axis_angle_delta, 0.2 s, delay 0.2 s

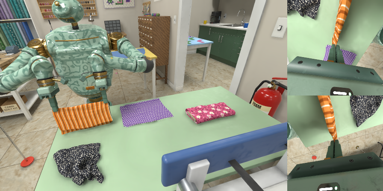R 472 -130 949, 20 0 -98, 98 -1 20, 2. L 472 110 946, 21 0 -98, -98 0 -21, 2. Base. Camera 1131 165 1338, -84 19 -51, 25 97 -5

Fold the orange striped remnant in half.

right position: -6.4 0.1 0.3; rotation: -0.04 -1.00 0.00 1.7; gripper: 0.3
left position: -6.2 0.1 0.3; rotation: 0.16 -0.99 0.00 1.7; gripper: 0.3
base: 0.0 0.0 0.0
